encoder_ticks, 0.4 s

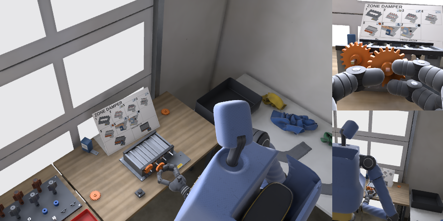R joints -19 33 -52 114 64 5 104, 506 -207 59, 100 -9 4, -9 -100 -1, 6, tips 0 -16 159, 15 15 161, -15 10 160. Torso joints 900. Base. Camera -164 689 1736, 42 -55 -72, -76 -64 5
1831,2422,1459,3347,2776,2106,3226,6,0,-16,159,15,15,161,-15,10,160,900,0,0,2048

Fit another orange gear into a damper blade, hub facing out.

1842,2430,1465,3350,2757,2081,3225,3,0,-15,158,15,12,159,-15,10,159,900,0,0,2048
